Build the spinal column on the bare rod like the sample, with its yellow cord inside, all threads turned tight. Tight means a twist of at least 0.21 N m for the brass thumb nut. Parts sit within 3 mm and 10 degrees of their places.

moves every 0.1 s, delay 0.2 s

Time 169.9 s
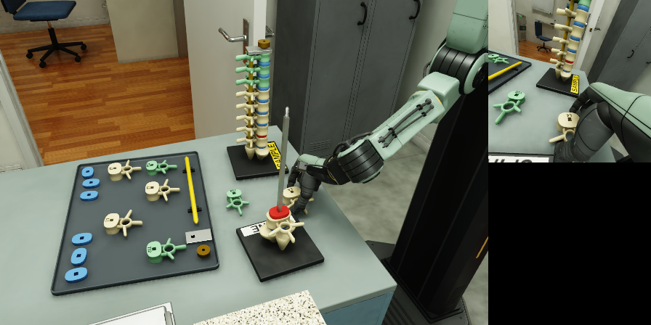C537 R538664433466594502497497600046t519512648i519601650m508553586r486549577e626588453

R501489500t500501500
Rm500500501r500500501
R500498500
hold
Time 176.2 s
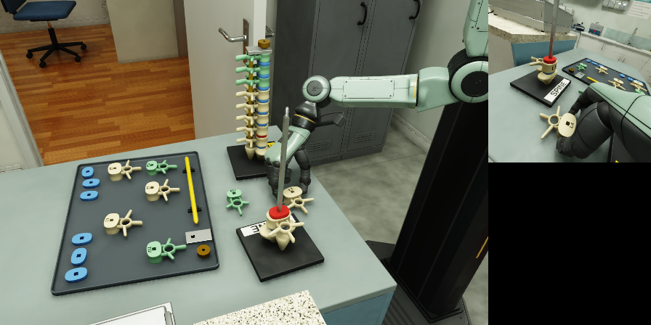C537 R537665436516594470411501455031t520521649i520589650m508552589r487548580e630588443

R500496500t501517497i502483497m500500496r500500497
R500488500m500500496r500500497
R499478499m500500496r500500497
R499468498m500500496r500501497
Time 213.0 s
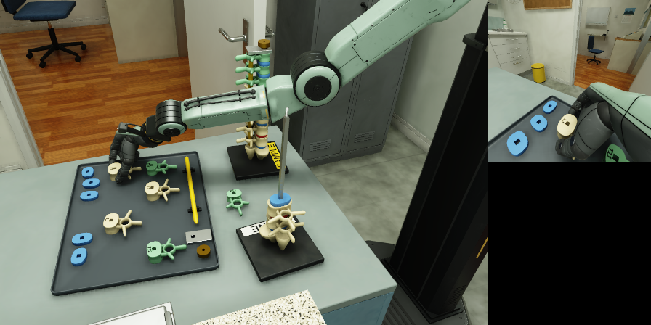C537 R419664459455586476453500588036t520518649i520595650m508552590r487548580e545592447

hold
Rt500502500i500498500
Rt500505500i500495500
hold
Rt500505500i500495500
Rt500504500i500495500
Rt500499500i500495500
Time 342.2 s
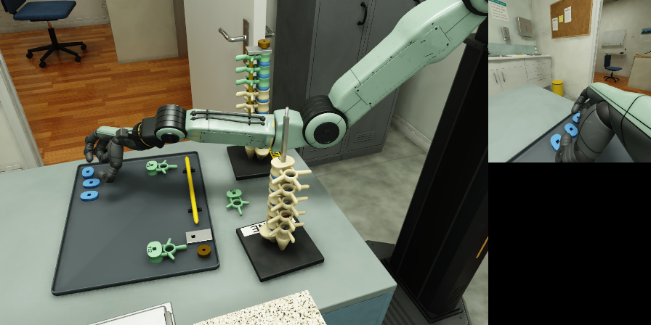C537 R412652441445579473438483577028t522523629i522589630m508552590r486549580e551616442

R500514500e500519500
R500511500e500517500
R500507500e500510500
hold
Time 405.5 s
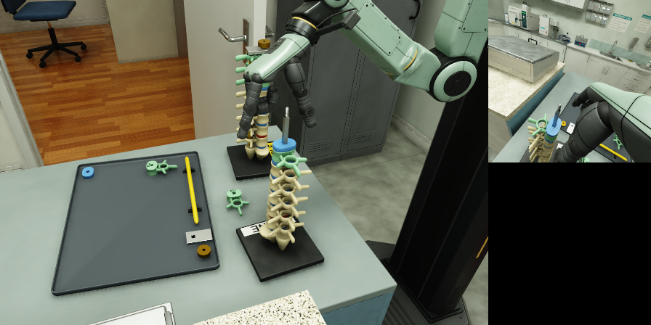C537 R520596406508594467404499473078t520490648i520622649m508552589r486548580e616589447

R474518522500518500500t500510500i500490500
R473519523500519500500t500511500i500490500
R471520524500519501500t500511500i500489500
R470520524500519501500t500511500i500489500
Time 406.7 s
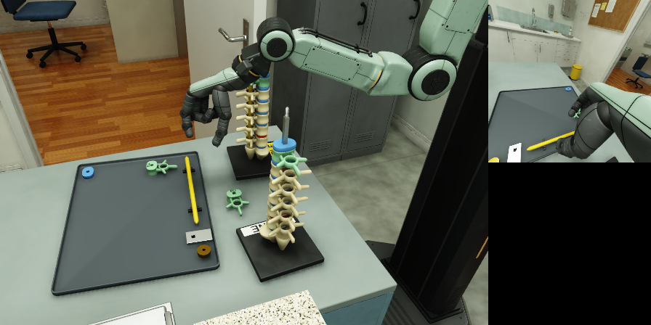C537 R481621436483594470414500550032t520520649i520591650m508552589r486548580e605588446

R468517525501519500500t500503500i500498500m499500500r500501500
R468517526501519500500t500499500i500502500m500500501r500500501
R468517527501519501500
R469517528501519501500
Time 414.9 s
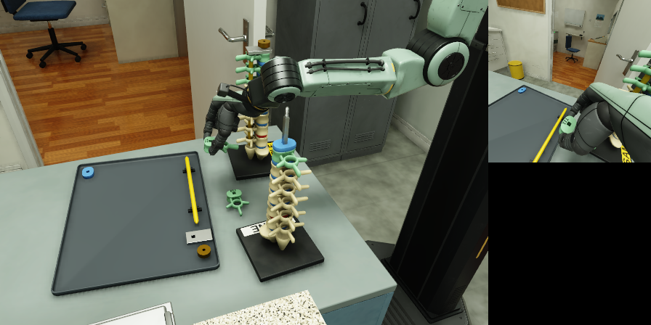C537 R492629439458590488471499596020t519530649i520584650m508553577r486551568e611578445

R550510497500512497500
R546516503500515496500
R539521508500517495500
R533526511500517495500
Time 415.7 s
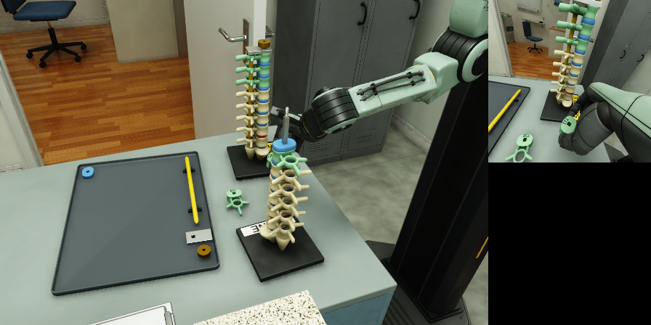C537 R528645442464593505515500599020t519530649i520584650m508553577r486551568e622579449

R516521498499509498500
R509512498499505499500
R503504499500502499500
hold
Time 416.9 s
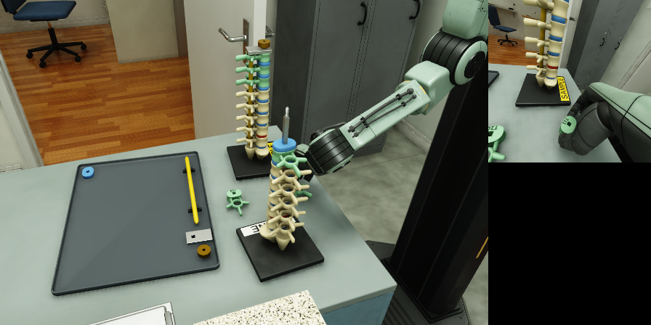C537 R535664442467594511530500595020t519530649i520584650m508553577r486551568e617579446

R500501500
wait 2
Rt501511498i501489498m500500499r500501500
Rt500504499i500496499
Rt500499500i500501500m500500501r500499500
Rm500500501r500499500
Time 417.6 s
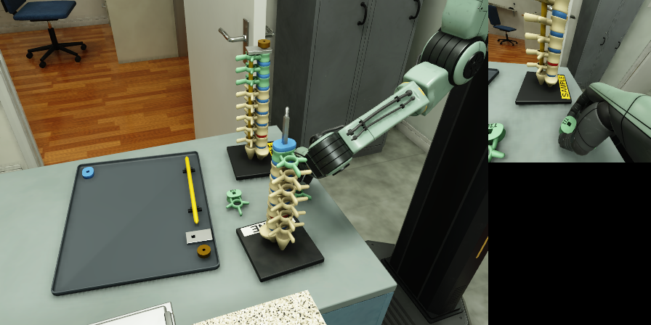C537 R535665442467594511530500595020t519529649i520584650m508553576r486551568e616579446

Rt500499500i500501500
Rt500499500
Rt500497500i500503500
Rt500493500i500505500m500499503r500499503
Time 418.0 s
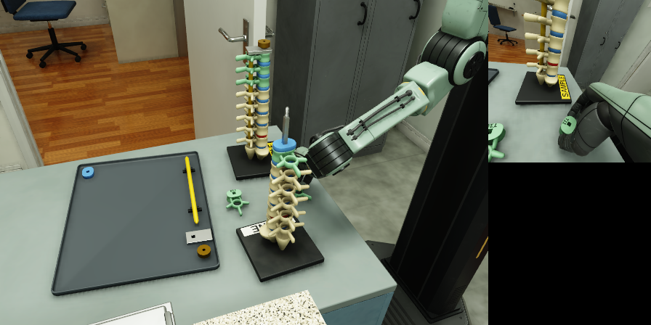C537 R535665442467594510530500595023t519527649i519586650m508553577r486550568e616579446

Rt500495500m500500507r500499506
Ri500502500m500499509r500498508
R500499500m500500507r500499507
R500493500m500500506r500500506
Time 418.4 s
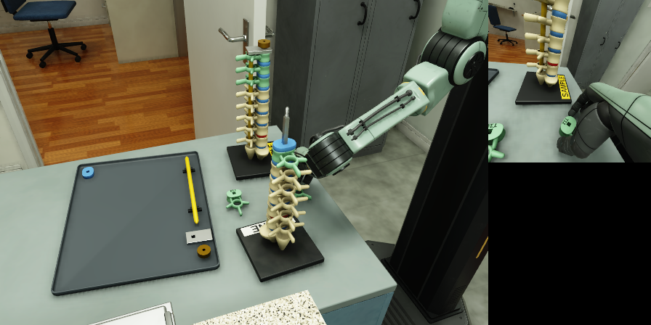C537 R535665442467594510530500595031t519522649i519591650m508553582r486549572e616579446

R500488500r500500504
R501487500
R500489500
R500493500
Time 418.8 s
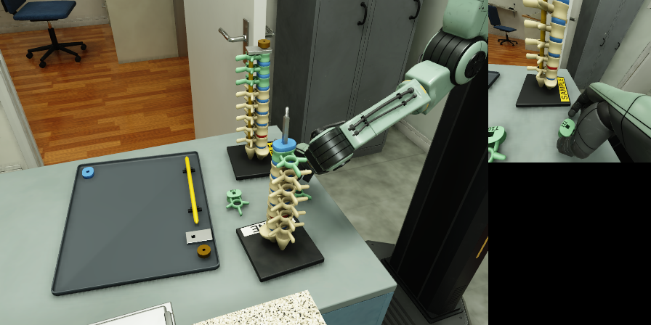C537 R535661442467594510530500595031t519522649i519591650m508553589r486548579e617579446

hold
hold
R499500500500496500500t501501500i500499500
R498499501499491499500t501504500i501496500
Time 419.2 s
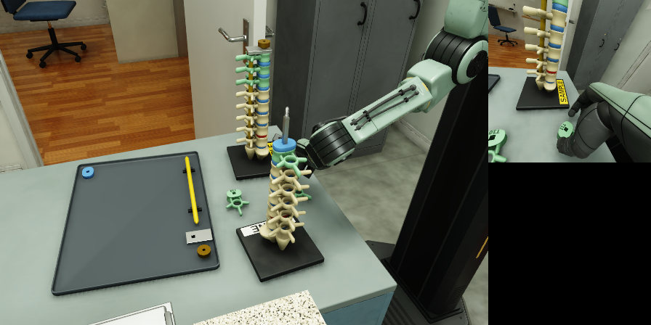C537 R535659442467594510530500595031t519522649i519591650m508553589r487548579e618579447

R498498502499487498500t500501500i500499500
R497497503500484498500
R495496503500483498500
R493496502500483497500t500499500
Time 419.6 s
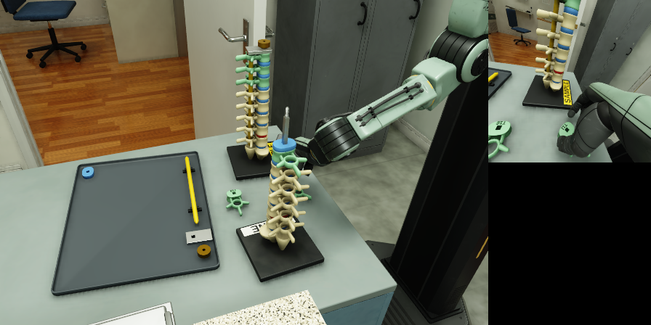C537 R534658442468595505515500599028t519524649i520589650m508553589r487548579e622579449

R493496502500482496500
R492495502500482496500
R492495502501483496500
R491496501501483497500
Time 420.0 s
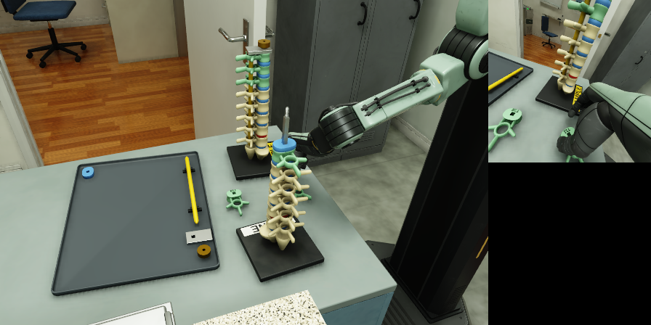C537 R532657443474597496488500599029t519523649i520590650m508553589r487548579e628578452

R490496500501483497500
R490496500502482496500
R490496500502482496500
R491496499502483497500
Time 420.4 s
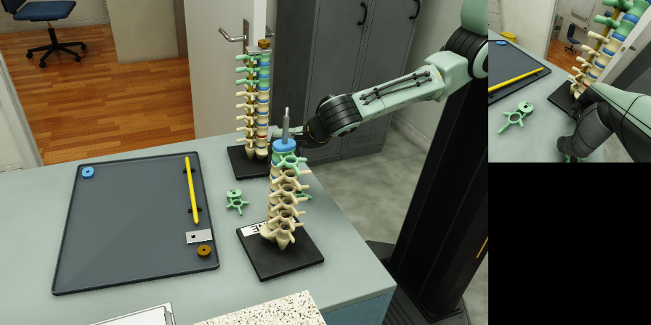C537 R528655443482598492461500592029t519523649i520590650m508553589r487548579e631578452

R491496499502483497500
R490497498503483497500
R490497498503482497500
R491497497502482498500
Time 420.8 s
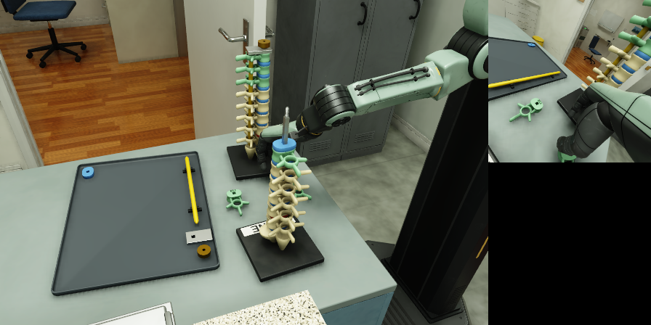C537 R523653443491599492435500576029t519523649i520590650m508553589r487548579e632578451

R491498497502483498500
R492498497503483498500
R492498496502482499500
R492499495501482500500
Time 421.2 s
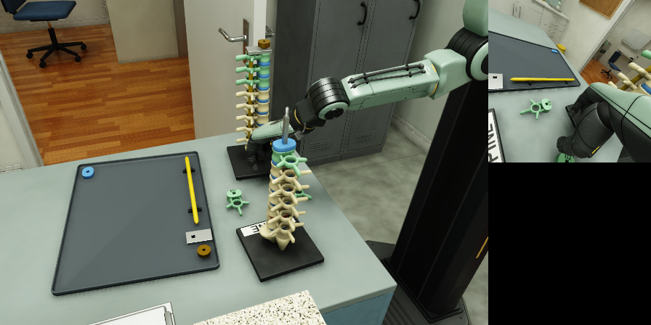C537 R520652442496600494419501558029t519523649i520590650m508553589r487548579e631578450

R493500496501482500500
R494500496501482500500
R496500496500482500500
R497501496499482500500
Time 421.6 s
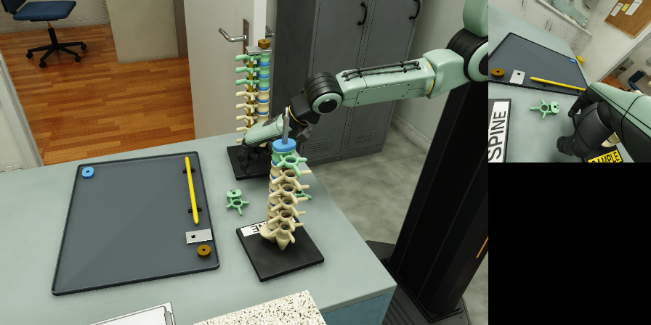C537 R516652439499600495405500530029t519523649i520590650m508553589r487548579e631578449

R498502496499482500500
R499502496498482500500
R502502497497482500500
R505502498497482500500
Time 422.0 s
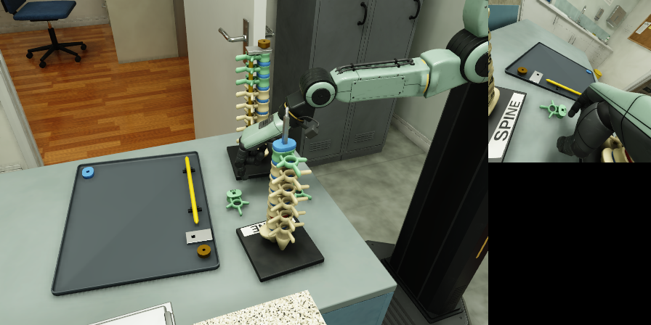C537 R515652438500600494400501506029t519523649i520590650m508553589r487548579e630578448

R507502500497482500500
R510501503497482500500
R514500507497482499500
R517500510497482499500
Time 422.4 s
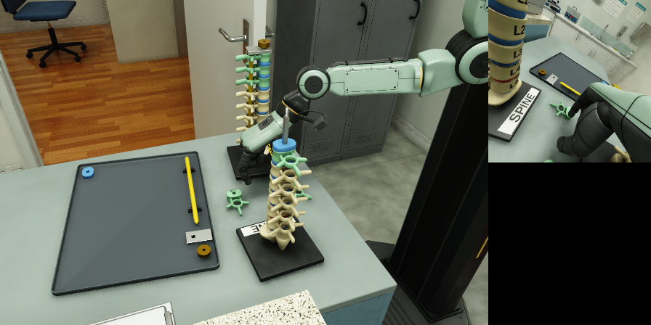C537 R518653437502599490402500478029t519523649i520590650m508553589r487548579e629578447

R520498514498483499500
R523496518499484499500
R520495517500487499500
R515496513500491499500
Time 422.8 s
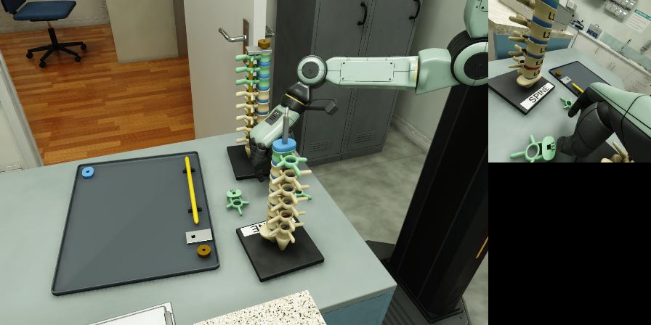C537 R527652443506599488413499450029t519523649i520590650m508553589r487548579e628578444

R508498507
R502500503501499499500
hold
hold
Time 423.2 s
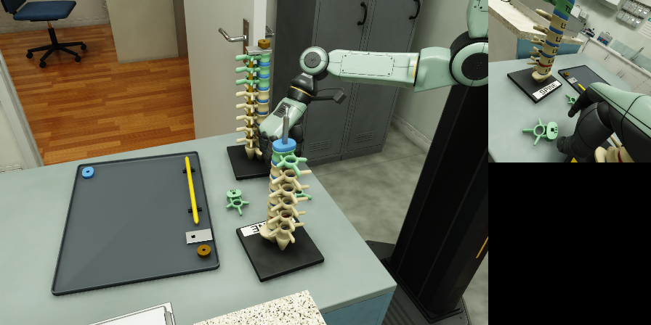C537 R532651447507599488417499444029t519523649i520590650m508553589r487548579e628578444

R504505495
R507512490
R508518489500499500500
R505520492
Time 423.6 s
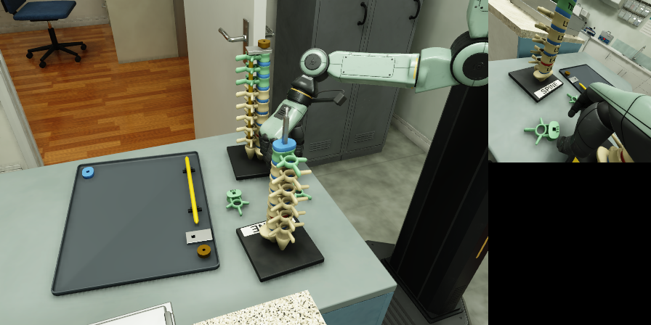C537 R533653446508599489418500443029t519523649i520590650m508553589r487548579e628578444

R502520497
R501518500
R500514500
R500509500
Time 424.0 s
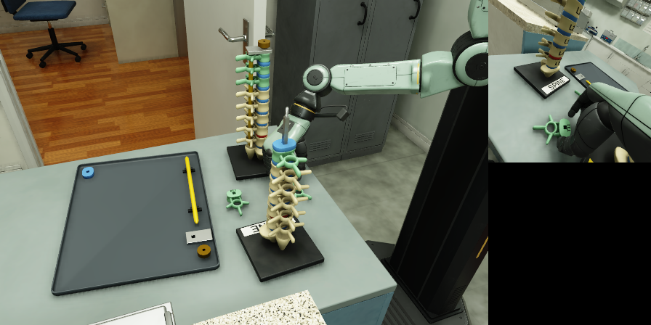C537 R534662443508599489418500443029t519523649i520590650m508553589r487548579e629578444

R501504500
hold
R500500500
hold
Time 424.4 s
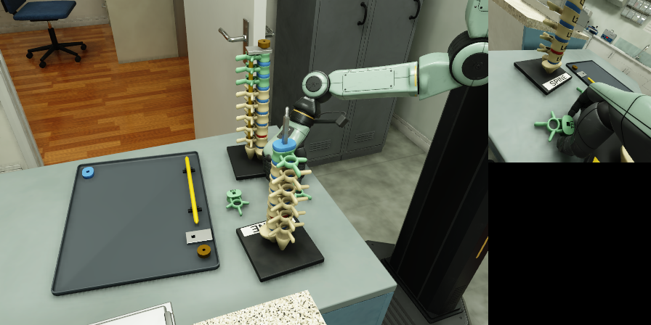C537 R535665443508599489418500443029t519523649i520590650m508553589r487548579e628578444

Rt500502500i500498500
Rt500505500i500495500
hold
Rt500504500i500495500
Rt500504500i500495500
Rt500504500i500495500
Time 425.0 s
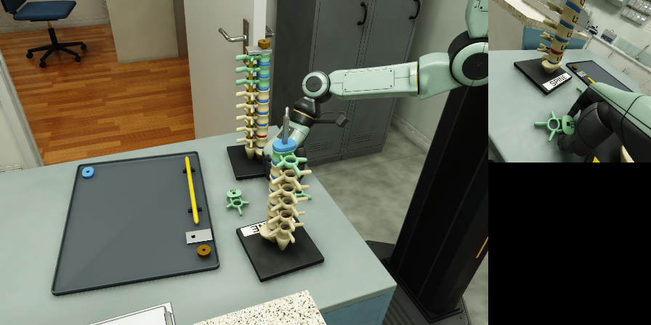C537 R534665443508599489418500443023t519527649i520586650m508553589r487548579e628578444

Rt500502499i500497499
Rt501508498i501492498m500500498r500500498
Rt501514497i502487497m500500496r500500496
Rt501515497i502486497
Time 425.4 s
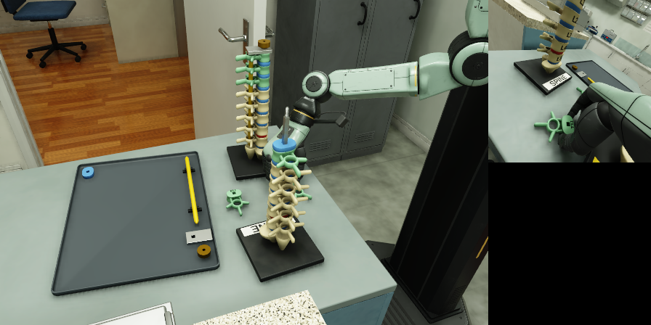C537 R534665443508599489418500443021t519528648i520583650m508553589r487548579e628578444

R500499500t501515497i502486497m500500496r500500496
R500492500i502485497m500500496r500500497
R500483500t502515497m500500496r500500497
R499473499500501500500m500500496r500501497
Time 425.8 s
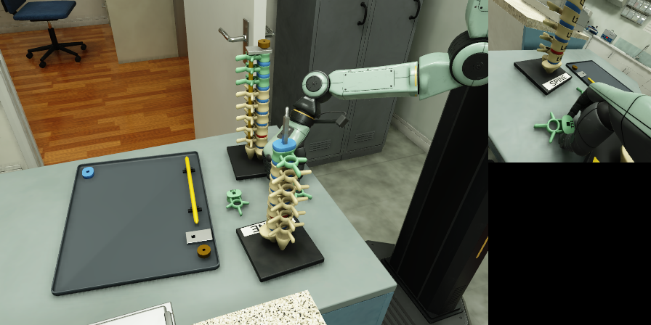C537 R534664443508599489418500443019t519529648i520582650m508553584r487548574e628578444

R498465498500502500500
R495457495500504500500m500500496r500501497
R491452492500506499500
R489451490500507499500m500501497r500501497
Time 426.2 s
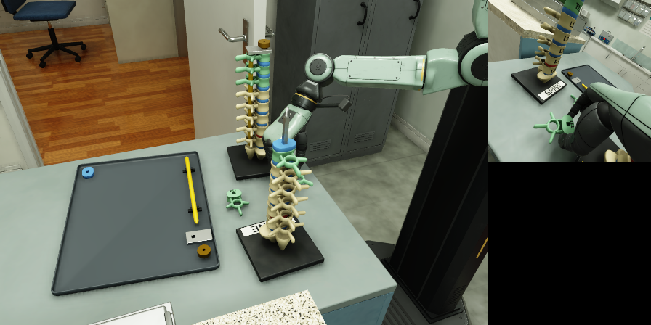C537 R533648442507599489416500446019t519529648i520582650m508553579r487549571e633578443

R490450489499507500500
R491450489499507500500
R492451488499507499500m500500499r500502499
R492451487500508500500
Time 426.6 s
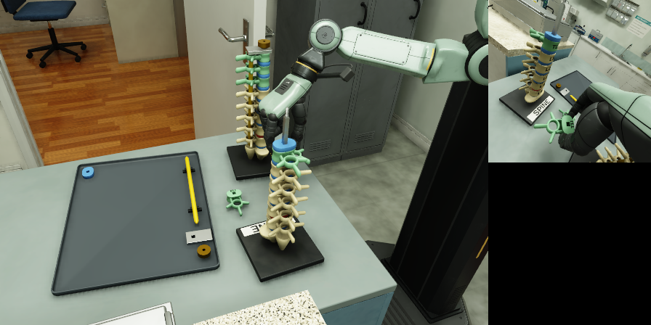C537 R529626437506599488410500456020t519529648i520582650m508554576r486550568e634577444

R493451487500508500500
R494451486499508500500
R494451486499509500500
R494451484500510499500
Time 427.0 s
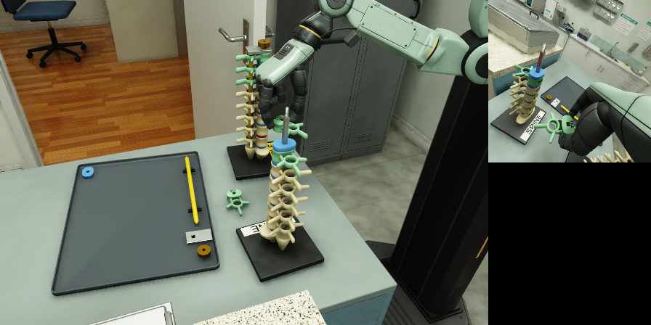C537 R526606432505599487406500466020t519529648i520582650m509554576r486552567e632578446

R495452482500511499500
R494454478500512500500
R494457474500513500500
R492468470499513499500
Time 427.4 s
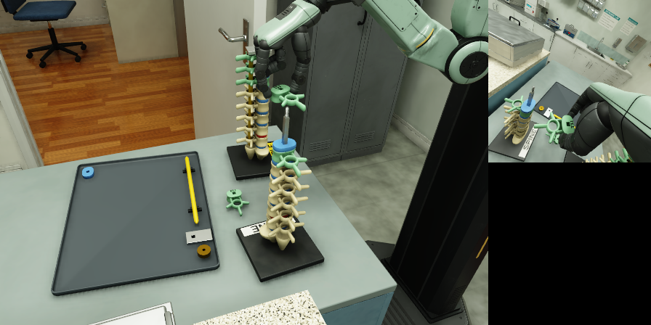C537 R523582423502599487401500484020t519529648i520582650m509554576r486552567e619579447

R490480467499513499500
R491492471500511500500
R493501478500507500500
R496504488500503500500
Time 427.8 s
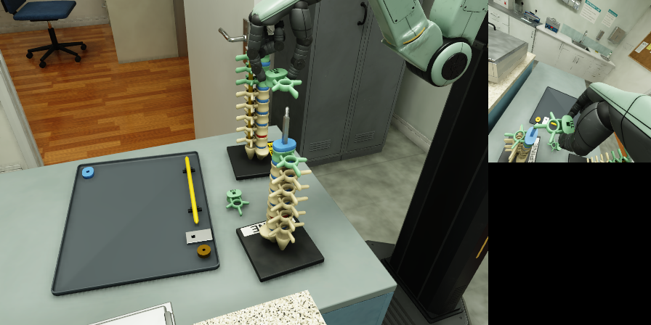C537 R519572410500599486400500504020t519529648i520582650m509554576r486552567e606578442

hold
hold
R500500501499500500500
hold
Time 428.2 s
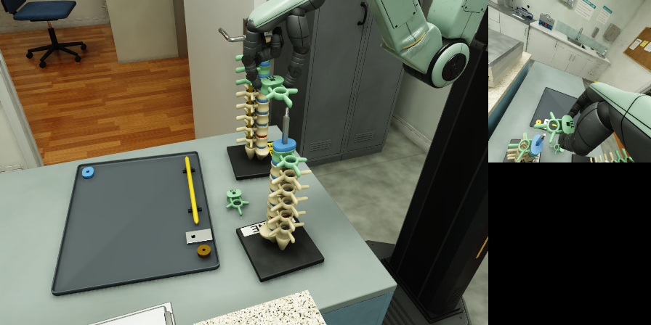C537 R518573407499599486400500507020t519529648i520582650m509554576r486552567e605578441

R501500497t503515497
R505501493500501500500
R509502488500502500500
R511502485500502500500
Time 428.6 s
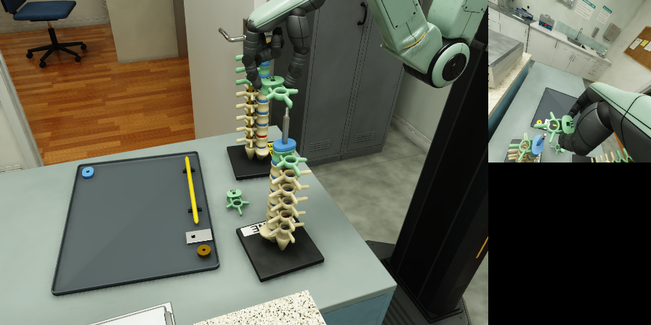C537 R519573406499599486400500507020t519529648i520582650m509554576r486552567e605578441

R512502484500502500500
R510502487
R506503492
R502506497
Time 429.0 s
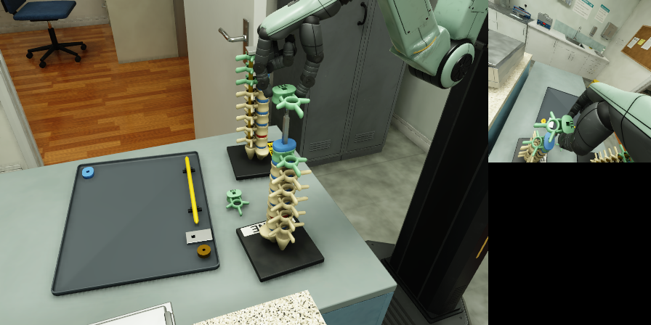C537 R524574399499599486401500511020t520529649i520582650m509554576r486552567e607578441

R501508499
R500509500
R500512500
R500515500
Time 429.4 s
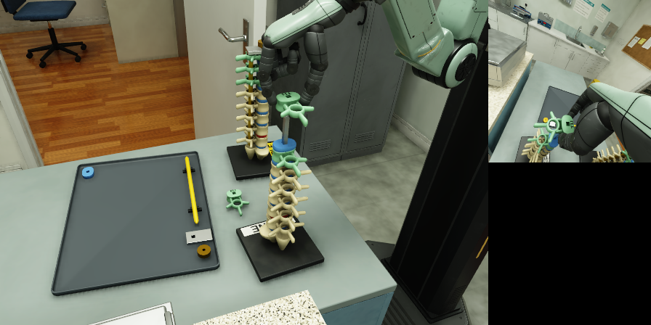C537 R525578398499599486401500511020t520529649i520582650m509554576r486552567e610578442

R500518500
R500521500
R500523500
R500522500
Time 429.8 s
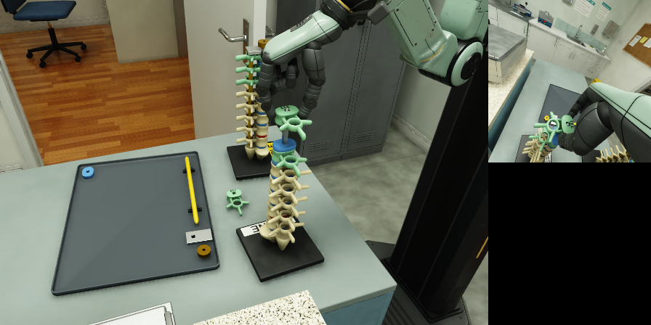C537 R525584398499599486401501510020t520529649i520582650m509554576r486552567e614578444

R500520500
R500514500
R500508500
hold
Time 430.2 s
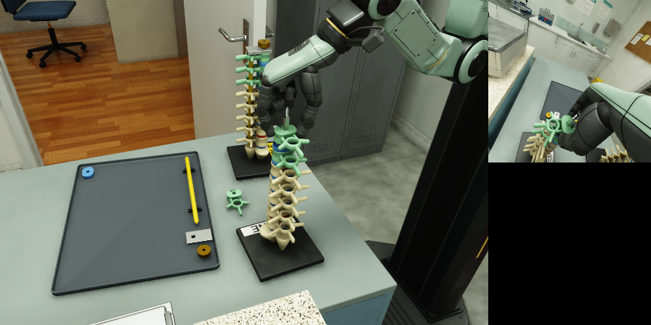C537 R525594398499599486401501510020t520529649i520582650m509554576r486552567e620579448

hold
hold
R500500500
Rt501511498i501491498
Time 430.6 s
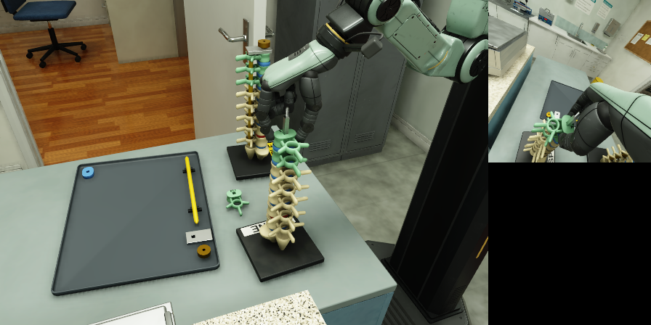C537 R525595398499599486401500511020t520529649i520582650m509554576r486552567e620579448

Rt501497502i500508502m500500503r500499501
Rt500477502i499524502m500499507r500498505
Rt499466501i498536500r500497508
Rt499466498i500531497m499499510r500499507
Ri501519496m499500507r500499507
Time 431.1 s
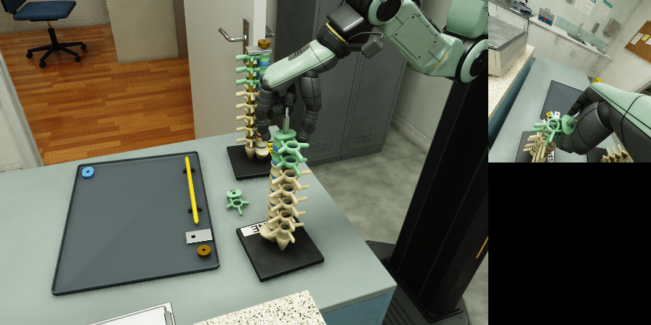C537 R525595398499599486401500511039t520517651i519597652m509553580r487550570e620579448

Rt500489497i501509497m500500506r500499505
Ri500508498m500500503r500499504
hold
hold
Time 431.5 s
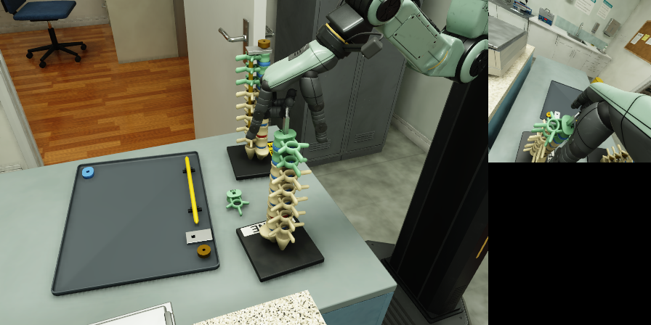C537 R525595398499599486401500511077t519489648i520619650m508552589r487549579e620579448

hold
hold
hold
R501490506t500507502i500493502
R501480514500501500500t500511502i500489502
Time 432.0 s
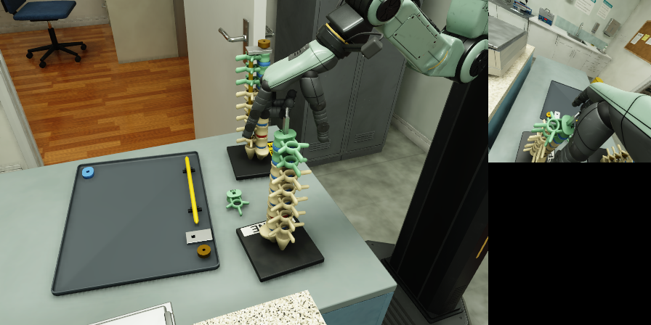C537 R525595398499599486401500511082t519487647i519625648m508552590r487548580e620579448

R496477525499504501500t500513501i500487501
R489478534498507502500t500512500i500489500
R476482534496511503500t500509500i500490500
R463486529495513504500t500509500i500490499
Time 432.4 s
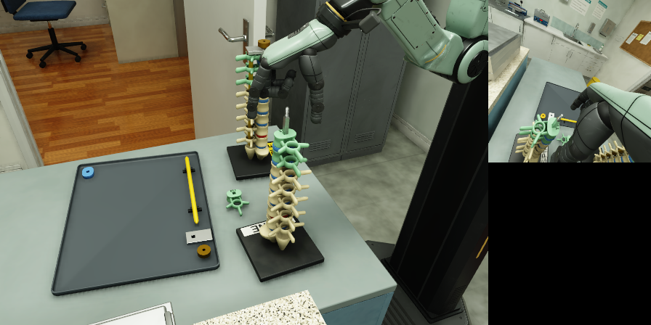C537 R522586408496599484401499516061t519501649i519611650m508552590r487548580e619579447

R456489524496514504500t500508497i500489492
R454491522497514504500t500510491i501489487
R454492521497513505500t501510486i502490483
R454492521497513506500t502508486i501497492
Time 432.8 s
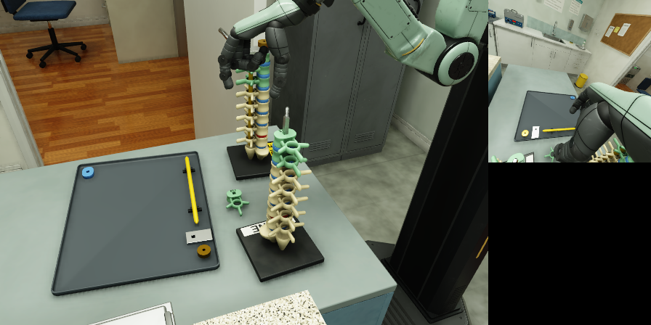C537 R507581418488597479406496534045t519511648i520598646m508552590r487548580e611578445

R454491520497513506500t501505490i501497493
R453491520497512506500t501504494i501498497
R453492519498512506500t501502496i501498497
R453492519498512506500t502501498i500500499
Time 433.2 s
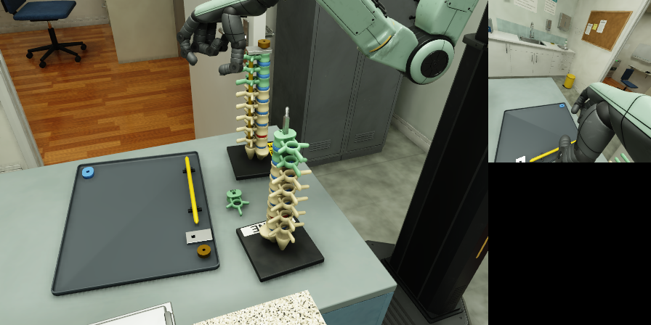C537 R483576429476594477416491553030t521522631i522590631m508552590r487548580e594576443

R453492519498512506500t502500499
R454491519498512506500t500500499
R454491518499512506500
R454491518499511506500
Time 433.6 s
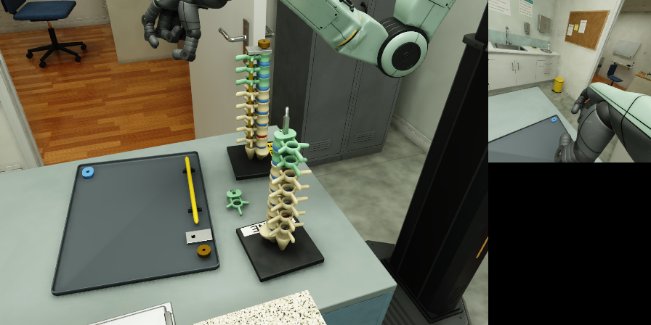C537 R464573437466591478426488566029t523523629i522590630m508552590r487548580e583572442

R454491519499511506500
R454491519499511506500
R454491518500510506500
R454491519500510506500
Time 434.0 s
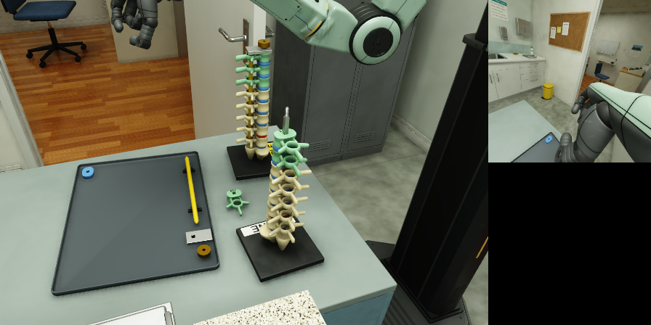C537 R443569446455588483439484578029t522523628i522590630m508552590r487548580e568565442

R453490519500510506500
R454490519500510505500
R456491518501509505500
R460492516501507505500
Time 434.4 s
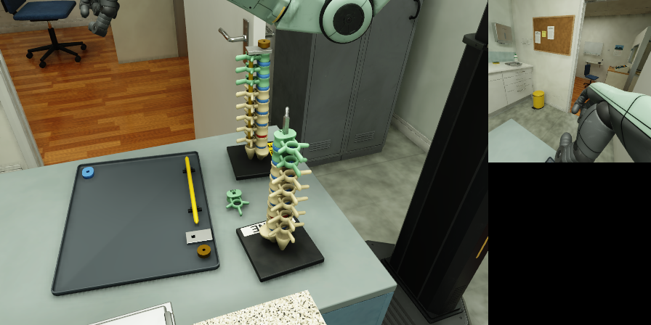C537 R422564455447584490453481586029t522523628i522590630m508552590r487548580e553555443

R469493512500505503500
R479494508500504502500
R490497503501502502500
hold
